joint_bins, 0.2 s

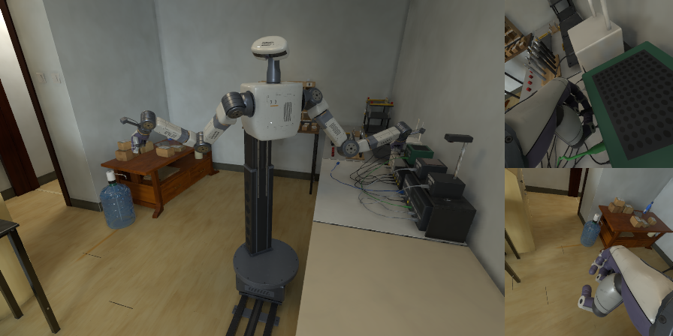R joints -44 15 103 109 8 -105 87, -192 -694 285, 5 -33 -94, -99 -13 0, 11, tips 17 28 106, 17 66 108, 7 43 74, -10 40 66, -21 39 59. L joints 30 24 65 77 -47 -84 66, 278 783 180, 14 16 -98, 76 -65 1, 0, tips 16 -38 105, 18 -57 108, 7 -45 63, -10 -43 56, -22 -42 51. Torso joints 830. Base. Camera 1206 -669 719, -83 39 -39, 43 90 -1

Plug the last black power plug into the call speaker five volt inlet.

128 128 128 129 128 128 128 31 128 128 128 128 128 128 128 128 128 128 128 128 128 128 128 129 129 127 125 127 128 130 0 128 128 128 128 128 128 128 128 128 128 128 128 128 128 128 128 128 128 128
